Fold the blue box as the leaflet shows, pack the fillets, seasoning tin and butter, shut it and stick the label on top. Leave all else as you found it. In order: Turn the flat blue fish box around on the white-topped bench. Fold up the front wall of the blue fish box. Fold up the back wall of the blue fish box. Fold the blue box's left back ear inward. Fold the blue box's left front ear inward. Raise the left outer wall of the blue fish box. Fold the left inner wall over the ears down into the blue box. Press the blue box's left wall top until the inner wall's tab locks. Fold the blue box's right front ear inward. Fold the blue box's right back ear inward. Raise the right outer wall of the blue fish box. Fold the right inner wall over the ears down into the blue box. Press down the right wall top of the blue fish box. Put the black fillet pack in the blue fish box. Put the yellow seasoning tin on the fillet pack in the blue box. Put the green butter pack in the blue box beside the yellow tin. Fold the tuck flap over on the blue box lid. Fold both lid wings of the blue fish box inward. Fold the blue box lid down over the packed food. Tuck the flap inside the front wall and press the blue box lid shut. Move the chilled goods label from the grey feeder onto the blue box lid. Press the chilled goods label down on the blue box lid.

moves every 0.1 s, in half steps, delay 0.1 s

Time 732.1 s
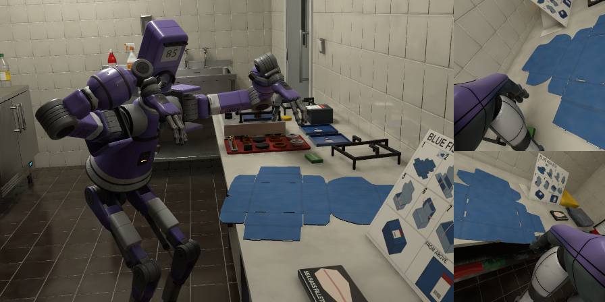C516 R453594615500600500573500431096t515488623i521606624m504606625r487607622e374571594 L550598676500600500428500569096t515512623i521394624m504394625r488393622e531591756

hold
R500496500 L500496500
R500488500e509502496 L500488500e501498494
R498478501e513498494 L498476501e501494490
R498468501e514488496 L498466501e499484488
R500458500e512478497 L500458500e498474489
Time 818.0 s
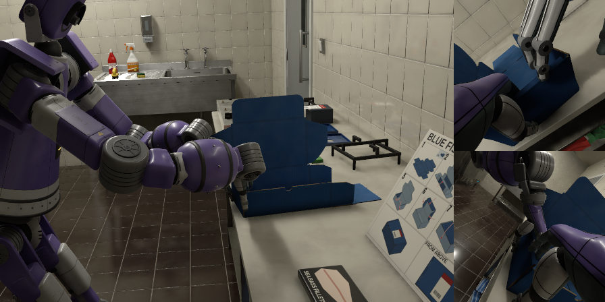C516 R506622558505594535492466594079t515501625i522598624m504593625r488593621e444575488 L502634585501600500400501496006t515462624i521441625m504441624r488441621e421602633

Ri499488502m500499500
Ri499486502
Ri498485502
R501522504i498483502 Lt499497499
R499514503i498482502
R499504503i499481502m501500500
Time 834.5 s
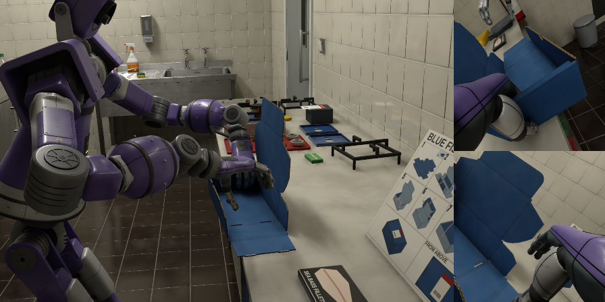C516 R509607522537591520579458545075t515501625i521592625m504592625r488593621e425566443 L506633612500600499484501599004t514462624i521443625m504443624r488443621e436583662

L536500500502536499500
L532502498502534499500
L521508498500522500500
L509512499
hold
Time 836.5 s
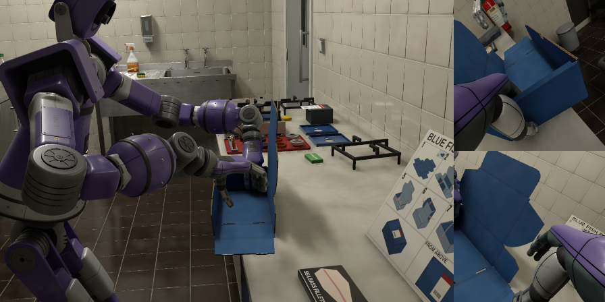C516 R505607523529592526586463535063t515508625i521587625m504587625r488588621e424566443 L513635612500600499499501600007t514464624i523443625m504442624r488442621e446582654

R474498508517514518500t500499500i500499500m501500500r500495500 Lt500502500i500498500m500497500r500497500
R474498508518512519500t501509500i500495500m500498500 L500498500502498499500t500506499i500494499m500494500r500494500
R475498509516512521500t500501500i500498500m500498500 L500498500t501511500i500487500m500488501r500489500
R475498509516512521500t500504500i500496500 L500498500t501515500i499483500m500484501r500489500
R475498509518514519500t500498500i500501500 L500498500i498488501m500489501r500489500
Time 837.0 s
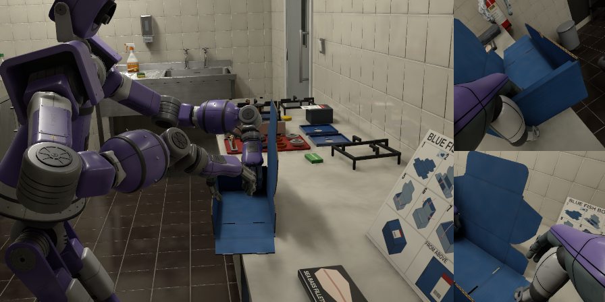C516 R498606526517591537595475520054t515513625i521581625m504583625r488583621e423565442 L513635613500600500498500600024t514472624i523434625m504433625r488433621e445582655

R476498507518514519500i500501500 Li498494500
R476498507515512519500i500501500 L500498500t500503500
R476500507515512519500 L500498500
R476502507518512519500 L500498500
R476504507518514519500 L500498500
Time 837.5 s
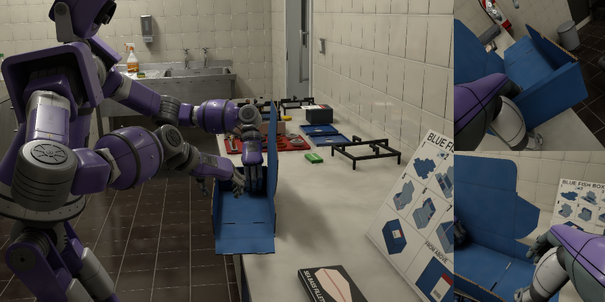C516 R491606529506587549599490505055t515512625i521582625m504582625r488582621e421563441 L513634613500600500498500600042t515482624i521425625m504425625r488424621e445582655

R476506504515512519500 L500498500
R485504503511508512500
hold
R500500500500500500500
hold
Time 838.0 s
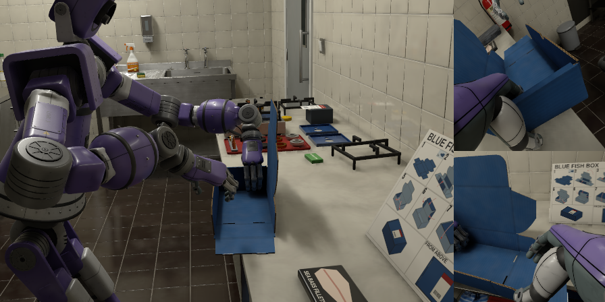C516 R487606530501582557600500497055t515512625i521582625m504582625r488582621e419562440 L513634613500600500498500600043t515482624i521424625m504425625r488424621e445581655

R500502500 L500494500t500502500i500498500m500497500r500497500
R501512504 L499460498t500506500i500494500m500494500r500493500
R503522508 L499422498500502500500m500494500
R502526511500498500500 L496404493500504500500e509464521
R503528512 L495410482500504500500e513466516
R503528512 L492438452
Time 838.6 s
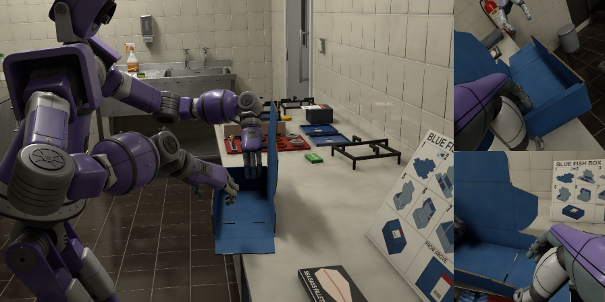C516 R487610531501582557600500498055t515512625i521582625m504582625r488582621e419566442 L512621612500600500499500600054t515487624i521419625m504419625r487418621e446577658

R502528511 L491472422
R502528511 L489500404
R501528512 L490518406
R499528513 L492548426
R499528513 L495574453
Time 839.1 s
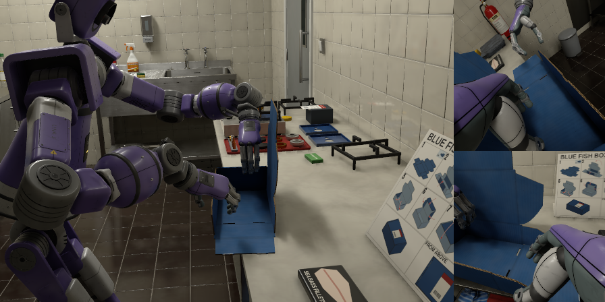C516 R488617534501582557600500499055t515512625i521582625m504582625r488582621e419574445 L510614594500600500501500600054t515488624i521419625m504418625r487417621e450578653

R502528513 L499586477
R502526513 L498584489
R501526512 L499568496
R503526512 L500550500
R525520510 L500526500
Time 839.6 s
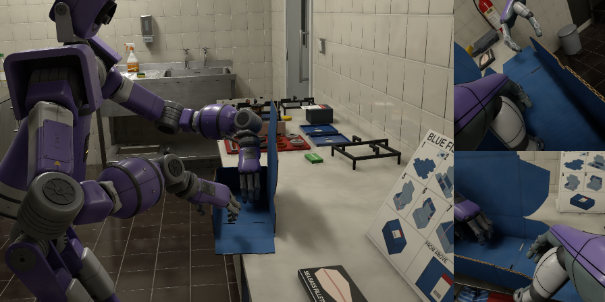C516 R488624537501582557600500499055t515512625i521582625m504582625r488582621e419581449 L509634587500600500500500600054t515488624i521419625m504418625r487417621e449585646

R549512506497500499500e537514519 L499512503
R565506507493500500500e550514525 Li500499500
R565502515488500501500
R559498528487500502500t500502500
R549498542486500500500
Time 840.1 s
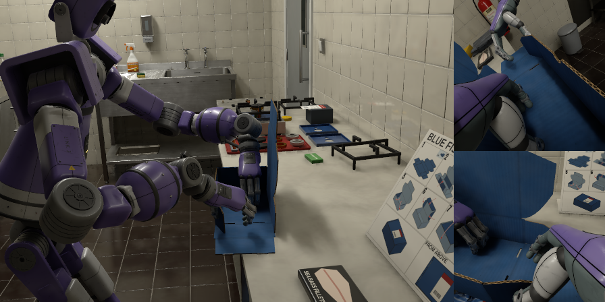C516 R499627540501584553600500499058t515509625i521582625m504582625r488582621e427585455 L509636586500600500501500600055t515488624i521419625m504419625r487417621e449586646

R536498555487500499500t500504499 Li500498501m500499501
R521498561487500499500t501505499 Lt501500501m500498501
R503498565487500499500
R490498557488500501500t502503500 L499512503
R497500509498502501500
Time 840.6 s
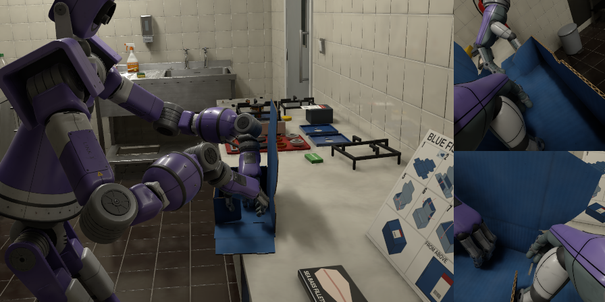C516 R506627553500590543600500499054t514513624i521582625m504582625r488582621e439594470 L509635587500600500501500600054t515488625i521419626m504419625r487417621e449586646

R511500455509502499500 Li499498500
R510502421514500500500t502499501e464460428
R503502414516500499500t501498501e460450421 Lt500501499i499498499
R502500412514500500500t500498500
R506500415514500500500t499498500
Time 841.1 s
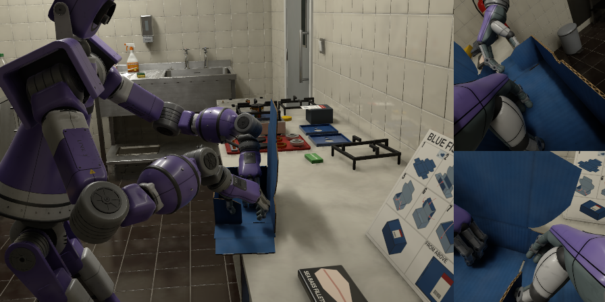C516 R507627543501588548600500499053t516514625i521582625m504582625r488582621e434589461 L509635586500600500501500600054t515488625i521419626m504419625r487417621e449586646

R521500424513500501500 Li500498500
R541500435510500501500
R568500465 Lm500498501
R583502498502500499500
R561502541 Lt500500501m500497501
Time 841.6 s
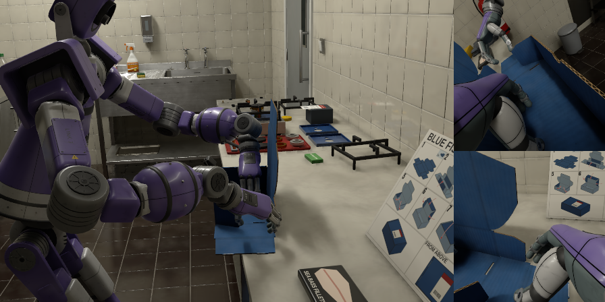C516 R514627526500583556600500499055t515512624i521582625m504582625r488582621e432579452 L509636586501600500501500600056t515489624i520417625m504419625r487417621e449586646

R524504566 Li501500501
R482504555497502499500 Lt500500501
R454502533496502501500
R441502520491500501500
R443502523488500501500 Li500501500
